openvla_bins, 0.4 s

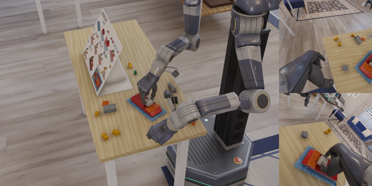R 42 34 1573, 2 75 66, -79 42 -45, 14, tips 16 27 124, 16 68 125, 6 45 63, -10 43 56, -22 42 51. L 81 159 1337, 9 25 96, 88 -48 4, 47, tips 15 -4 124, 15 -89 125, 6 -43 74, -10 -40 66, -21 -39 60. Base. Camera 1111, -2 -75 -66

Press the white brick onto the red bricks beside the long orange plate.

129 130 129 128 128 128 0 128 128 128 128 128 128 128 128 128 128 128 128 128 128 128 128 128 128 128 128 128 125 128 128 128 128 128 128 128 128 128 128 128 128 128 128 128 128 128 128
